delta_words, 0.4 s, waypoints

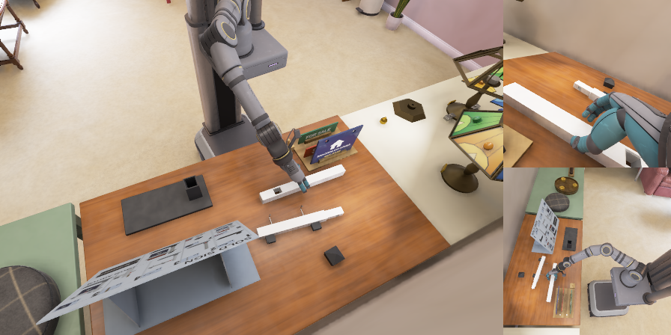R 187 755 445, 39 91 16, 37 0 -93, 37, tips 13 16 104, 18 64 105, 4 66 105. Base. Camera 1515, 2 84 55, 100 -2 0

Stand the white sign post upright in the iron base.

R right 9 down 22 away 4 tipaway 0 open 6t500495500i500503500m500500500
